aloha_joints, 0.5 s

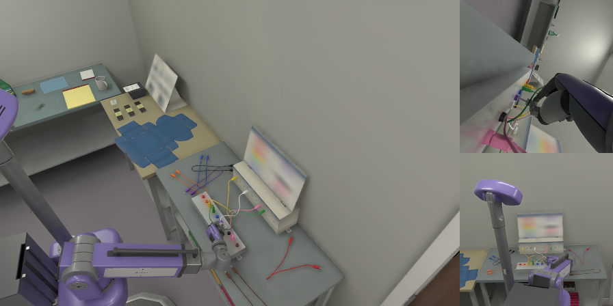R joints 8 67 45 -102 83 -4, 590 144 95, 68 63 -37, -65 76 9, 0, tips 16 44 121, 16 67 123, 7 33 70, -8 28 64, -17 31 56. Torso joints 697. Base. Camera 400 -661 1392, 21 68 -70, 95 -32 -3
[0.132, 1.173, 0.045, -1.783, 1.452, -0.076, 0.00, 0.016, 0.044, 0.121, 0.016, 0.067, 0.123, 0.007, 0.033, 0.070, -0.008, 0.028, 0.064, -0.017, 0.031, 0.056, 0.697, 0.000, 0.000, 0.000]

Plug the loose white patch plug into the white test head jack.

[0.110, 1.192, 0.059, -1.807, 1.412, -0.097, 0.00, 0.017, 0.054, 0.117, 0.017, 0.056, 0.121, 0.007, 0.033, 0.070, -0.008, 0.029, 0.063, -0.016, 0.031, 0.057, 0.697, 0.000, 0.000, 0.000]
